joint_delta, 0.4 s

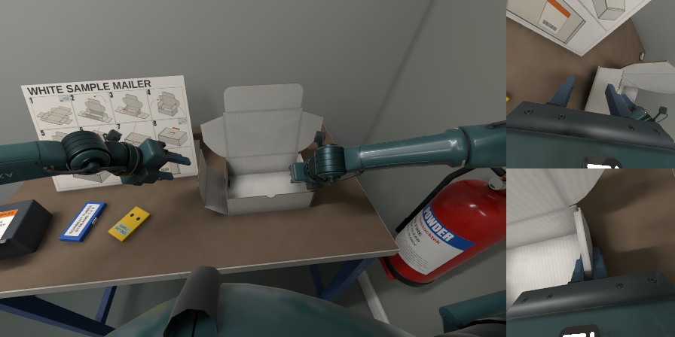R joints 87 53 -115 111 -141 56 -95, 513 -249 829, 56 -5 -83, -9 -100 0, 9. L joints 95 46 -113 105 -102 27 -103, 537 101 913, 44 -54 -72, 4 -79 61, 58. Torso joints 374. Base. Head -11 45. Camera 109 -16 1305, 70 -14 -70, -20 -98 0

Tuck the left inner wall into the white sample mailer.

R492500499500482500512491 L443459520485374450563506 B500500500
